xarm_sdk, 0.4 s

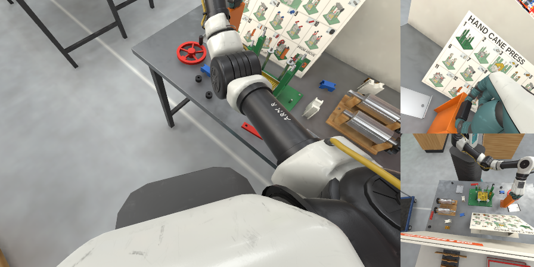R 676 -299 217, 2 1 -100, 50 -86 0, 17, tips 16 26 124, 14 70 125, 7 45 63, -10 43 56, -22 42 51. Base. Camera 100 -20 550, 39 -12 -91, -25 -97 2
arm.set_servo_cartesian([675.6, -298.7, 217.3, 179.8, -1.2, 30.2])
arm.set_gripper_position(151)
arm.move_thumb(15.6, 25.6, 124.1)
arm.move_index(14.2, 70.5, 125.4)
arm.move_middle(6.5, 44.8, 62.7)
arm.move_ring(-9.8, 42.8, 55.6)
arm.move_little(-21.7, 41.5, 50.8)
base.move(0.0, 0.0, 0.0)

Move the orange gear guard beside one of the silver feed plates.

arm.set_servo_cartesian([676.1, -298.5, 213.8, 179.6, 0.6, 33.1])
arm.set_gripper_position(17)
arm.move_thumb(15.6, 47.6, 117.1)
arm.move_index(17.6, 47.5, 118.5)
arm.move_middle(6.6, 44.6, 63.3)
arm.move_ring(-10.0, 43.0, 55.3)
arm.move_little(-21.0, 40.8, 51.6)
base.move(0.1, 0.1, 0.0)
